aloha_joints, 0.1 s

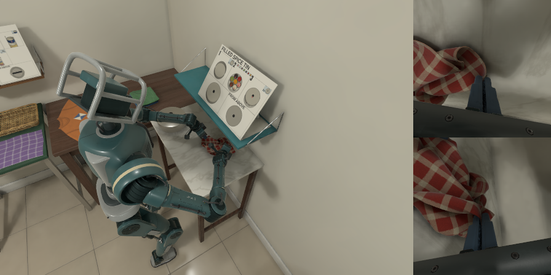R joints 51 29 -78 85 27 -23 141, 583 -8 58, 64 59 -50, 55 11 83, 2. L joints 36 30 -51 98 27 -81 47, 526 157 33, 44 -1 -90, 2 100 -1, 2. Torso joints 426. Base. Camera 47 -676 1084, 34 58 -74, 87 -50 1
[0.627, 0.527, -0.882, 1.715, 0.475, -1.407, 0.823, 0.02, 0.886, 0.506, -1.355, 1.484, 0.477, -0.397, 2.453, 0.02, 0.426, 0.000, 0.000, 0.000]

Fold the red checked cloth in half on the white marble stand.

[0.577, 0.590, -0.829, 1.875, 0.415, -1.418, 0.933, 0.00, 0.857, 0.540, -1.303, 1.609, 0.347, -0.527, 2.480, 0.00, 0.427, 0.000, 0.000, 0.000]
